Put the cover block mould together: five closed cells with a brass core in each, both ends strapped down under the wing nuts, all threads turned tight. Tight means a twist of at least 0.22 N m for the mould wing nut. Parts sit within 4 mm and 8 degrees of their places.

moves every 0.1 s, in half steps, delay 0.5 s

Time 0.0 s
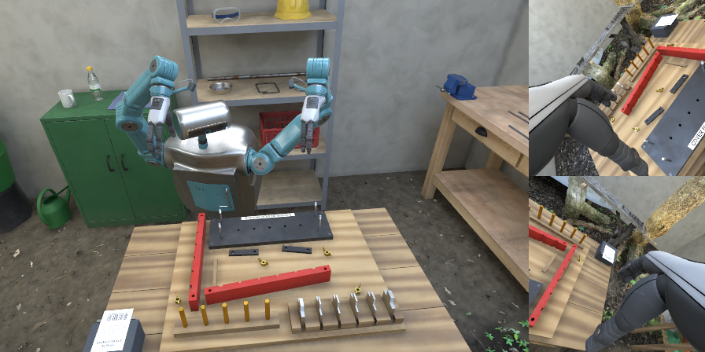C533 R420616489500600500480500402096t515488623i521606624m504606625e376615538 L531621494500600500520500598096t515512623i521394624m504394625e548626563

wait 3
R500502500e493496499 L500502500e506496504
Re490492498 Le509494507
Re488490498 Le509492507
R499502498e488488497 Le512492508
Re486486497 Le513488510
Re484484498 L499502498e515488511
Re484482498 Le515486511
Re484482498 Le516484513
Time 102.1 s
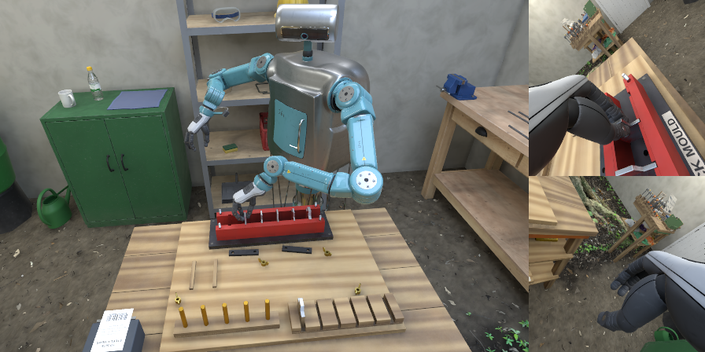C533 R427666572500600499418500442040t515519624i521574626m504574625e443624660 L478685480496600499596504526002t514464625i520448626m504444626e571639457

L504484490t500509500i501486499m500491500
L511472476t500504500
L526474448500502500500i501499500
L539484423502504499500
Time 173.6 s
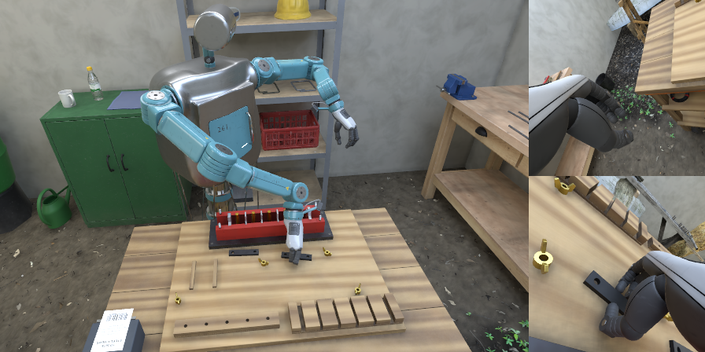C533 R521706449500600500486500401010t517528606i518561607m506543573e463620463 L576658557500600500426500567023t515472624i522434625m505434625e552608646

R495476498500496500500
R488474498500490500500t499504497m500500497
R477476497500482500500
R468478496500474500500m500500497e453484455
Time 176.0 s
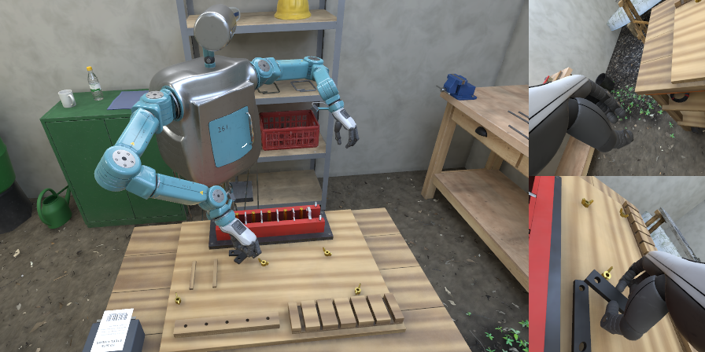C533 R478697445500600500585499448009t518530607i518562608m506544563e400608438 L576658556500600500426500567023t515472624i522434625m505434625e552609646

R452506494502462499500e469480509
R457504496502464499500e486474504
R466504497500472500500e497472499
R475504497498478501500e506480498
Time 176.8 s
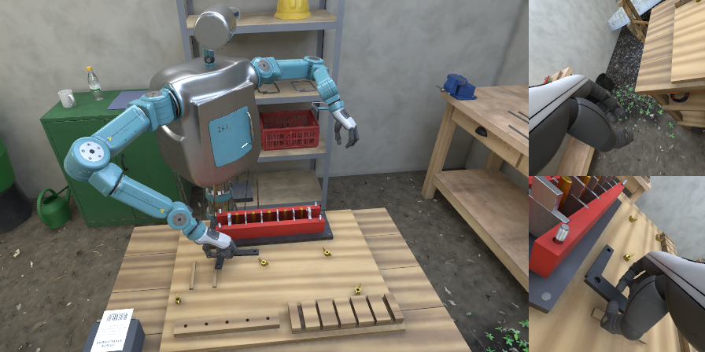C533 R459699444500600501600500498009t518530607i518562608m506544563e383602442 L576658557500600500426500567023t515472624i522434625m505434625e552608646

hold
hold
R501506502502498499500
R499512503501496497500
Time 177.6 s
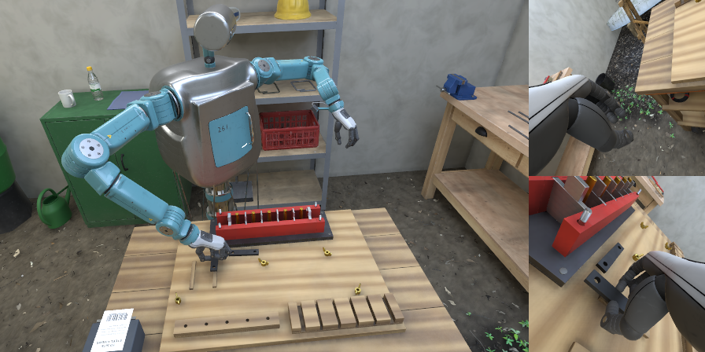C533 R456701443501600500600499509009t518530607i518562608m506544563e383601442 L576658557500600500426500567023t515472624i522434625m505434625e552609646

hold
hold
Rt499502499i500496498
R500498500t500501500i500499500
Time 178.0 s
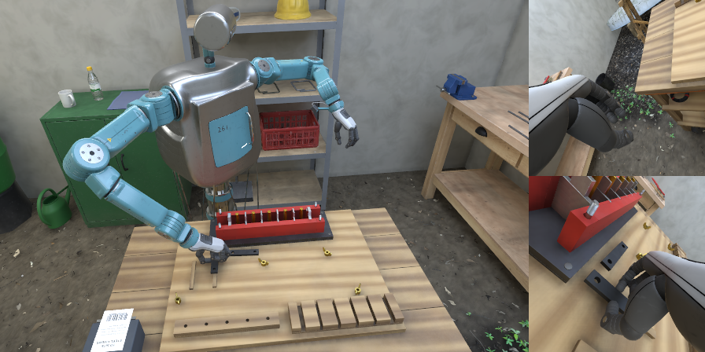C533 R455704443502600501599498511009t518530607i518562608m506544563e382604443 L576658556500600500426500567023t515472624i522434625m505434625e552609646

Rt500499500i500501500
R500498500t500498500i500502500
Rt500497499i500502499
Rt500497500i500503500e489506505
Rt499492500i499508499m500499504
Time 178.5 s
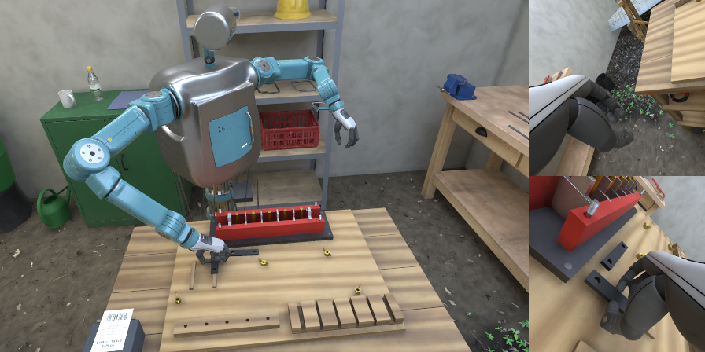C533 R456704443502600501599498511009t518530607i518562608m506544563e382604443 L576658557500600500426500567023t515472624i522434625m505434625e552609646

Rt498491500i499511500m500498507
Rm500498507
R500498500i499505500m500500506
R503484501500504500500m500501505e489498505
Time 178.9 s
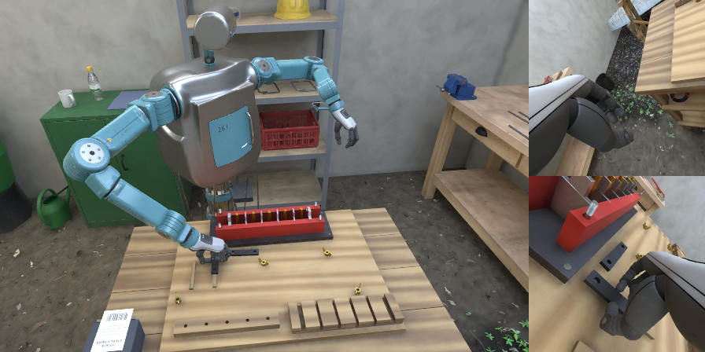C533 R456703443502600501599498511013t518527607i518565608m506544563e382605443 L576658557500600500426500567023t515472624i522434625m505434625e552609646

R506472504500510500500e482496508
R509470505500520500500
R511474506500526500500
R514480507501530502500
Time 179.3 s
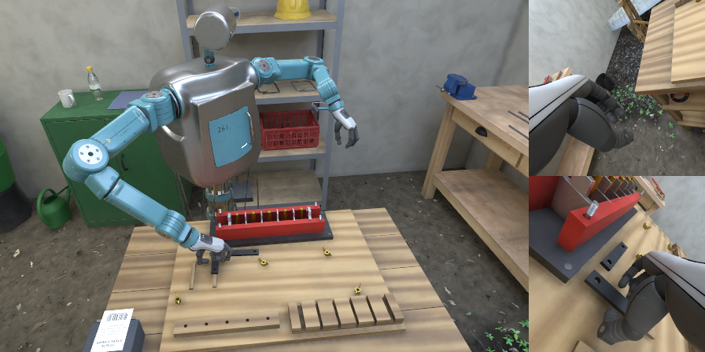C533 R456704443502600501599498511026t516518607i517576608m506542570e381605443 L576658557500600500426500567023t515472624i522434625m505434625e552609646

R516484506500534500500
R516486508500538500500
R516486508500540500500
R518486507500540500500
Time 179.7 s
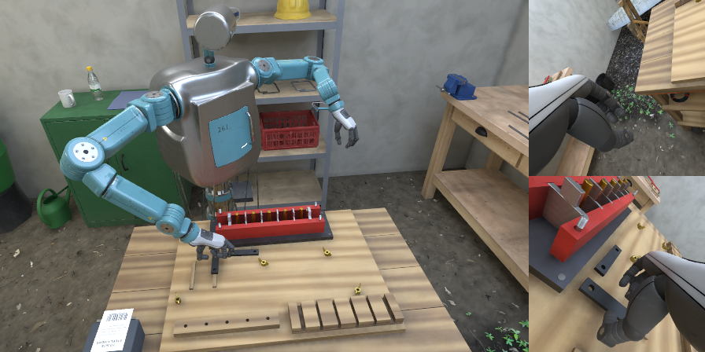C533 R457698444502600501600498501027t516518607i516577608m506543574e377605445 L576658557500600500426500567023t515472624i522434625m505434625e552609646

R520486507500538500500
R519486509500538500500
R519484509499538498500
R517484510499538498500
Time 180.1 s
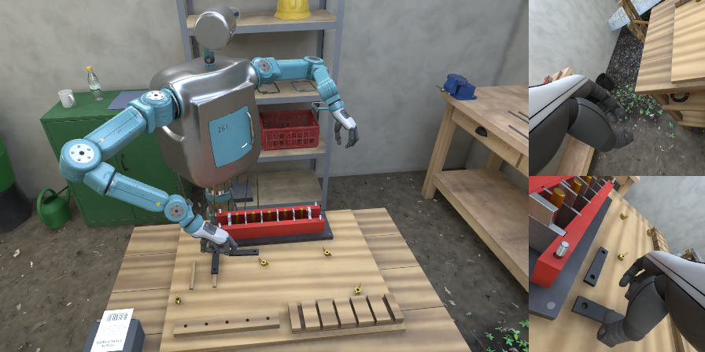C533 R460695446501600501598499480027t516518607i516577608m506543574e375607446 L576658557500600500426500567023t515472624i522434625m505434625e552609646

R516486508500538500500
R516488508501538502500
R519486509501538502500e546512485
R517486510500538500500e551512487
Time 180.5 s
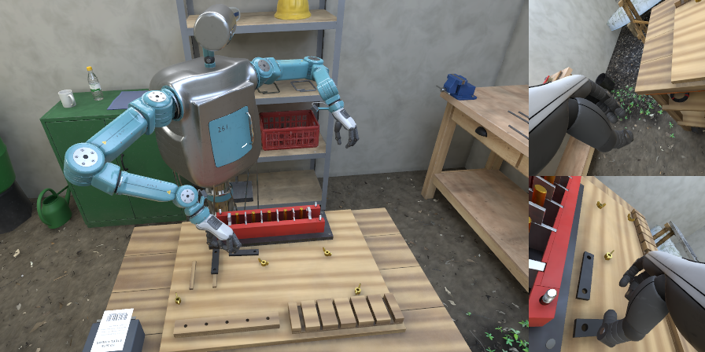C533 R464692447501600500587499450027t516518607i516577608m506543574e379610445 L576658557500600500426500567023t515472624i522434625m505434625e552609646

R516486508498536501500
R516490508500538500500
R516494508501538502500
R518496507501538502500
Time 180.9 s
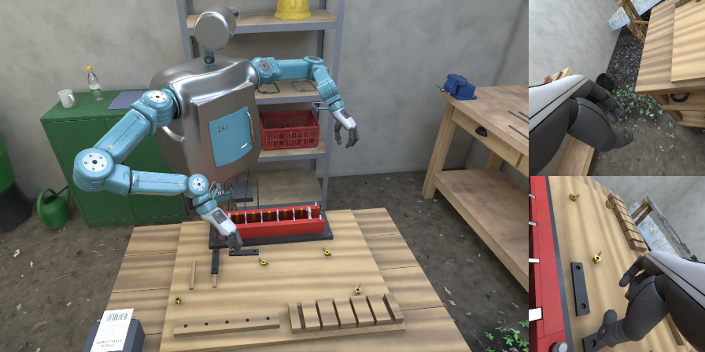C533 R467689449501600500572499430027t516518607i516577608m506543574e385613443 L576658557500600500426500567023t515472624i522434625m505434625e552609646

R519498509500536500500e560516499
R517498510500536500500e564512501
R516500508500538500500e560514503
R516512508501534502500
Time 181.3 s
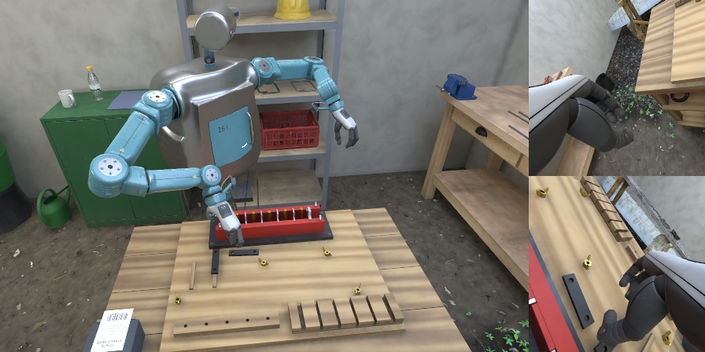C533 R471686451501600500550499413027t516518607i516577608m506543574e395616441 L576658557500600500426500567023t515472624i522434625m505434625e552609646

R514530507501528502500
R509548505500520500500
R503560501
R500558500
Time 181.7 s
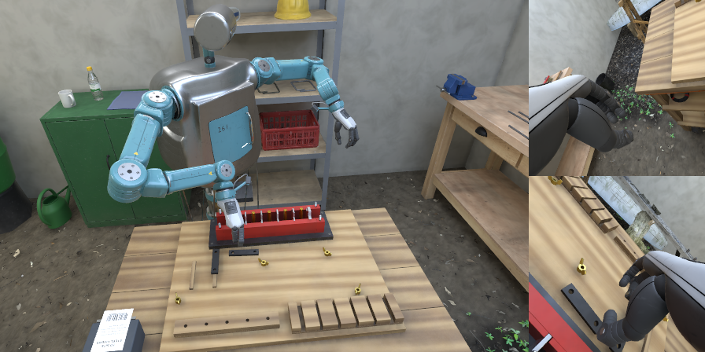C533 R475686453501600500524500403027t516518607i516577608m506543574e407619440 L576658557500600500426500567023t515472624i522434625m505434625e552609646

R500552504t501497500
R500534504
Rt501496500
Rt500496500
